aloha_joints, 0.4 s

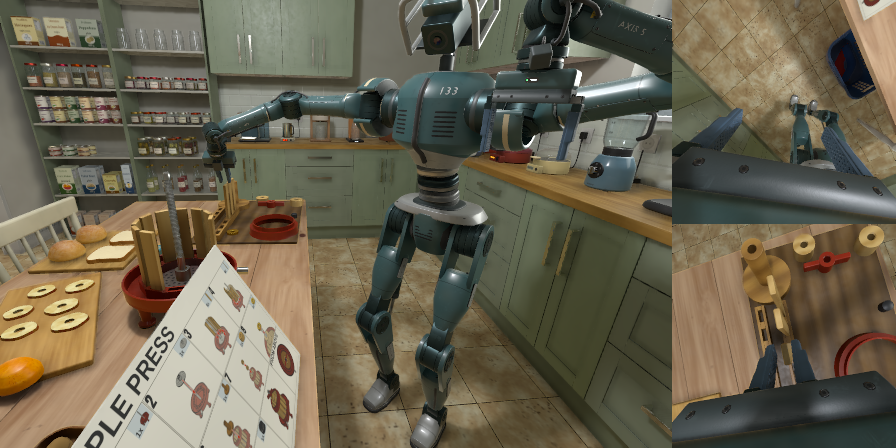R joints 97 74 -123 55 -99 81 -63, 344 -720 193, -31 -34 -89, -73 69 -1, 22. L joints 126 73 -97 122 114 -107 52, 329 307 420, 0 0 -100, 0 -100 0, 110. Torso joints 466. Base. Camera 960 465 490, -68 -64 -35, -69 72 2
[2.194, 1.278, -1.695, 2.136, 1.986, -1.868, 0.910, 1.00, 1.698, 1.286, -2.148, 0.953, -1.720, 1.416, -1.095, 0.20, 0.466, 0.000, 0.000, 0.000]

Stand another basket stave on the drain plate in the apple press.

[2.194, 1.278, -1.694, 2.137, 1.986, -1.868, 0.910, 1.00, 1.611, 1.256, -2.148, 0.914, -1.676, 1.347, -1.086, 0.20, 0.466, 0.000, 0.000, 0.000]
